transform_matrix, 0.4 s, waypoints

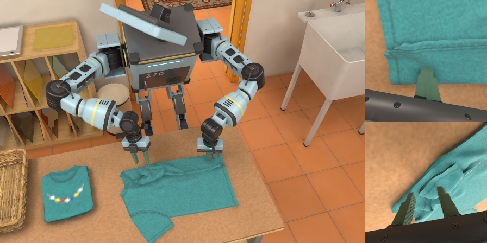R 526 -203 860, 32 10 -94, 43 87 25, 43. L 558 101 816, 0 0 -100, -31 -95 0, 0. Base. Camera 1370 -240 2048, -64 17 -75, 26 97 0
right matrix: -0.842 0.433 0.323 0.526 0.486 0.868 0.105 -0.203 -0.235 0.245 -0.940 0.860; gripper: 0.043
left matrix: 0.951 -0.309 0.002 0.558 -0.309 -0.951 0.003 0.101 0.001 -0.004 -1.000 0.816; gripper: 0.000
base: 0.000 0.000 0.000

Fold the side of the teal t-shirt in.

right matrix: -0.695 0.703 0.149 0.534 0.708 0.635 0.309 -0.208 0.122 0.320 -0.939 0.857
left matrix: 0.951 -0.310 -0.001 0.558 -0.310 -0.951 0.004 0.102 -0.002 -0.004 -1.000 0.815
